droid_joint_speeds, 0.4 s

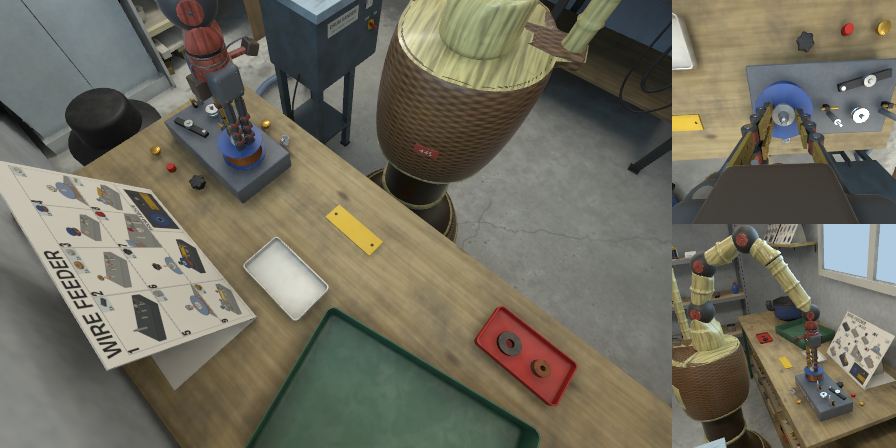R joints 47 18 39 91 0 32 -27, 399 -391 894, 0 -1 -100, -32 -95 1, 35. Torso joints 268. Camera 748 3 1438, -40 -17 -90, -43 90 2

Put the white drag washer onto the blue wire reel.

[0.00, 0.00, 0.00, 0.00, 0.00, 0.00, 0.00, 0.63, 0.000]
